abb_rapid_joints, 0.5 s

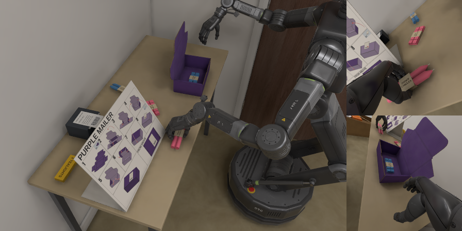R joints 55 27 -32 64 70 -80 -49, 590 -207 914, 0 0 -100, 44 90 0, 76, tips 15 1 124, 21 92 125, 4 92 125, -13 93 121, -28 94 107. L joints 15 62 -31 96 35 -50 44, 462 429 795, 0 0 -100, -98 -22 0, 36, tips 16 -20 124, 21 -71 125, 4 -71 125, -12 -70 122, -28 -67 109. Torso joints 330. Base. Camera 92 1179 1769, 33 -62 -71, -88 -48 1
T_ROB_R: MoveAbsJ [54.6,26.9,-31.5,63.6,70.2,-80.3,-49.5], vmax, fine, tool0;
T_ROB_R: g_MoveTo 75.9;
T_ROB_R: Set_thumb [14.9,1.3,124.3];
T_ROB_R: Set_index [21.2,92.3,125.2];
T_ROB_R: Set_middle [3.8,92.0,125.5];
T_ROB_R: Set_ring [-12.8,93.1,121.5];
T_ROB_R: Set_little [-27.8,94.1,107.4];
T_ROB_L: MoveAbsJ [15.4,61.6,-31.4,96.4,35.0,-50.4,44.4], vmax, fine, tool0;
T_ROB_L: g_MoveTo 36.0;
T_ROB_L: Set_thumb [15.9,-19.6,124.4];
T_ROB_L: Set_index [21.3,-70.5,125.4];
T_ROB_L: Set_middle [3.8,-70.6,125.0];
T_ROB_L: Set_ring [-12.2,-69.6,122.0];
T_ROB_L: Set_little [-28.0,-66.8,109.3];
Set_torso [329.6];
Set_base [0.0,0.0,0.0];

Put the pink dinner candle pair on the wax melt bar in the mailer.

T_ROB_R: g_MoveTo 75.5;
T_ROB_R: Set_thumb [14.9,1.4,124.1];
T_ROB_R: Set_middle [3.7,91.8,125.3];
T_ROB_R: Set_ring [-12.8,92.6,122.3];
T_ROB_R: Set_little [-27.7,94.3,107.5];
T_ROB_L: MoveAbsJ [19.4,64.5,-29.6,101.9,39.4,-57.6,44.0], vmax, fine, tool0;
T_ROB_L: g_MoveTo 21.3;
T_ROB_L: Set_thumb [16.2,-35.6,120.7];
T_ROB_L: Set_index [21.1,-61.9,123.4];
T_ROB_L: Set_middle [4.1,-66.6,123.9];
T_ROB_L: Set_ring [-12.6,-67.4,121.6];
T_ROB_L: Set_little [-27.9,-66.6,109.3];
